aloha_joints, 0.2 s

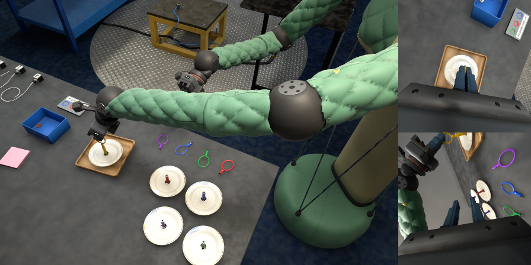R joints 17 24 -28 107 47 -41 79, 803 -57 158, 66 66 -36, -32 -18 -93, 26. L joints 79 8 -105 49 -98 43 21, 1071 -49 113, 42 -22 -88, -46 -89 0, 3. Torso joints 835. Camera 879 631 887, -14 -62 -77, -98 22 0
[1.382, 0.145, -1.838, 0.861, -1.703, 0.748, 0.358, 0.03, 0.288, 0.421, -0.491, 1.862, 0.814, -0.708, 1.373, 0.23, 0.835]

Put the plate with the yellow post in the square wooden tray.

[1.381, 0.144, -1.838, 0.859, -1.702, 0.749, 0.357, 0.39, 0.288, 0.421, -0.491, 1.863, 0.814, -0.709, 1.373, 0.23, 0.835]
